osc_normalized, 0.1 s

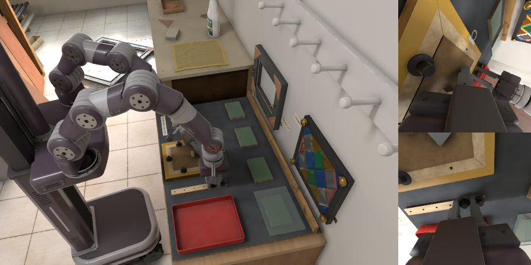R 475 -331 42, -1 -1 -100, 99 -16 -1, 27. L 488 -202 47, 28 -76 -59, 20 -55 81, 0. Base. Camera 264 -912 923, 20 68 -71, 94 -33 -5

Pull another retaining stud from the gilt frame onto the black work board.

[0.000, 0.000, 0.006, 0.000, 0.000, 0.000, 0.44, 0.001, 0.000, 0.004, 0.000, 0.000, 0.000, 1.00, 0.000, 0.000, 0.000]
